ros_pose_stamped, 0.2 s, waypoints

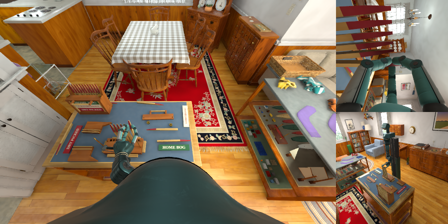R 415 220 1110, 100 -2 1, -1 -57 82, 8, tips 0 -9 150, 8 5 150, -16 9 153. Base. Camera 104 2 1679, 59 1 -81, 1 -100 0
pose: {position: {x: 0.4148, y: 0.2203, z: 1.1100}, orientation: {x: 0.627, y: 0.322, z: 0.626, w: 0.334}}
gripper: {position: 0.0077}
thumb: {thumb_x: 0.0000, thumb_y: -0.0090, thumb_z: 0.1504}
index: {index_x: 0.0080, index_y: 0.0046, index_z: 0.1500}
middle: {middle_x: -0.0158, middle_y: 0.0091, middle_z: 0.1527}
base: {forward: 0.0000, left: 0.0000, turn_left: 0.000}

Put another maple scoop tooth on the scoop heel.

pose: {position: {x: 0.4148, y: 0.2223, z: 1.1080}, orientation: {x: 0.626, y: 0.324, z: 0.626, w: 0.334}}
gripper: {position: 0.0000}
thumb: {thumb_x: 0.0000, thumb_y: -0.0037, thumb_z: 0.1476}
index: {index_x: 0.0014, index_y: 0.0012, index_z: 0.1461}
middle: {middle_x: -0.0027, middle_y: 0.0021, middle_z: 0.1460}
